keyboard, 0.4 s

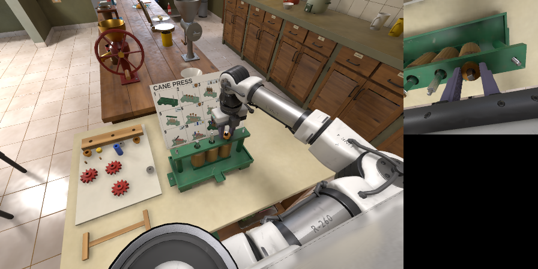R 91 486 431, 0 100 0, 93 0 38, 31. Base. Head -22 49. Camera 678, 0 75 66, 100 0 0

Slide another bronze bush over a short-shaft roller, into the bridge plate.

> f6 z15
